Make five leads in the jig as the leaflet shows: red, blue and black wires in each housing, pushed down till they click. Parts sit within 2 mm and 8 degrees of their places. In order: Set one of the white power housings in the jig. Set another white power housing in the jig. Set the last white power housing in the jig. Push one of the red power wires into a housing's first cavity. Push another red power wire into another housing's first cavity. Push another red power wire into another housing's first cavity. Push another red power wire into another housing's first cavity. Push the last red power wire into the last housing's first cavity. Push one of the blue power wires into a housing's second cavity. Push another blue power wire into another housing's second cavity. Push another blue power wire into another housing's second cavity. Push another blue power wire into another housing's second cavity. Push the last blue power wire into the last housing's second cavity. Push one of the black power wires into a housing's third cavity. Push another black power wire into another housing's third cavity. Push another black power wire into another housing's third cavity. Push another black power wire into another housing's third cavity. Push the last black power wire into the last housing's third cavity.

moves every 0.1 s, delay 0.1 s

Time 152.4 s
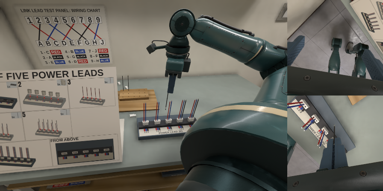C536 R525563342500600499527501596001e593536323 L384537267500600501574500568110e392496193 E457535

R505500489500499499500e513462477
R509500485e516461471
R509501482
R504505487
R500508493
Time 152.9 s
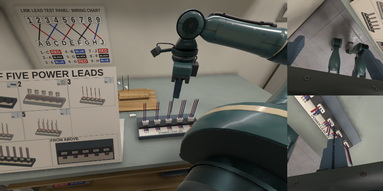C536 R528564334501600500526500597001e599523313 L384537267500600501574500568110e392496193 E457535

R499506497
R500502499
hold
hold
R500502500
R500504500
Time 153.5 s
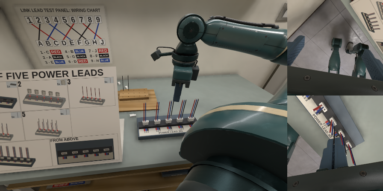C536 R528566333501600499526500597001e599523312 L384537267500600500574500568110e392496193 E457535

R499506500
R499507500
R500510500500501500500
R500512500
R500513500500500500500
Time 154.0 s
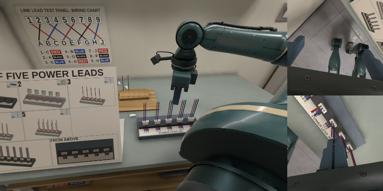C535 R528570334501600500527500596001e599523312 L384537267500600501574500568110e392496193 E457535

R500512500
R500509500
R500506500
R500501500
R500497500
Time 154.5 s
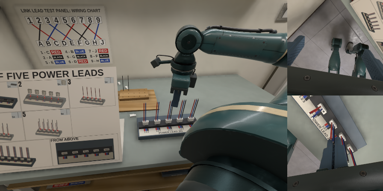C535 R528571333501600500526500596001e600523312 L384537267500600501574500568110e392496193 E457535

R501496500
hold
R500499500
hold
hold
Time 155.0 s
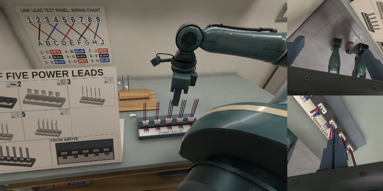C536 R528570333501600500526500596001e599523312 L384537267500600501574500568110e392496193 E457535

R500503500
R500505500500500500511
R500504500
hold
hold
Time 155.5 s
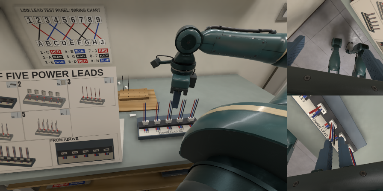C536 R528572333501600500526500596012e600523312 L384537267500600500574500568110e392496193 E457535

R500498500
R500491500
R500482500
R498472501e495492503
R493467504e490474500
R483476510e482459499
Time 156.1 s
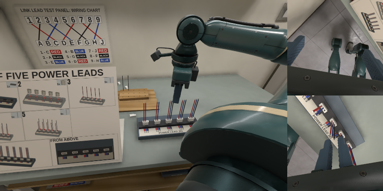C536 R527562334501600500526500596012e597518312 L384537267500600500574500568110e392496193 E457535

R474489515e474458504
R469499524e468466512
R466504534
R466507542
R468507546500500500500
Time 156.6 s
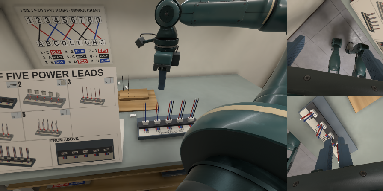C536 R512559347501600499526500597012e579500319 L384537267500600500574500568110e392496193 E457535

R471507547
R471507547500500501500
R471507547
R471507548
R471507548e454516522
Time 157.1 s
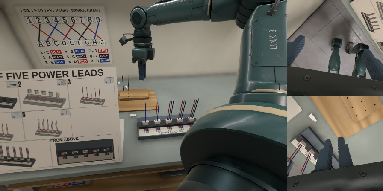C536 R496563371501600498526502597012e554498330 L384537267500600501574500568110e392496193 E457535

R472507548e454524522
R475508544500500500500e455526518
R479509538
R485510528
R492510516
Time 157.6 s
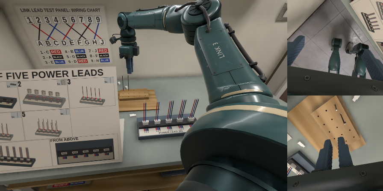C536 R482567393501600497526503597012e530511339 L384537267500600501574500568110e392496193 E457535

R498507508501501500500
hold
hold
hold
hold
